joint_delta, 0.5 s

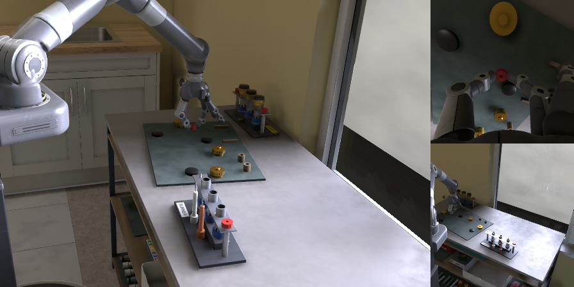R joints -26 60 -27 78 16 58 -20, 707 104 60, 0 0 -100, 100 -9 0, 21, tips 0 -25 175, 30 116 164, 0 19 177, -30 115 165. Torso joints 816. Base. Camera -284 -1272 759, 57 71 -42, 80 -60 6

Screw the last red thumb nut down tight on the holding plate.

R574384523678491414326485t500508497i500484510m500488496r500490507 B500500500
